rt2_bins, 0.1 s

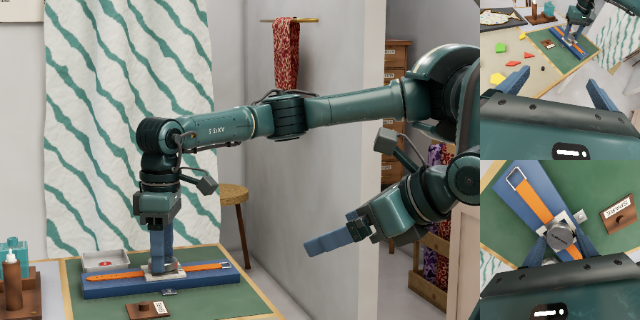R 601 -190 43, 1 0 -100, 36 93 1, 57. L 413 112 161, 55 -69 -48, -75 -65 8, 110. Base. Camera 770 961 433, -25 -95 -19, -97 26 -1

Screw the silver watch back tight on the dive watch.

0 128 128 128 127 128 165 122 128 128 128 128 128 128 0 128 128 128
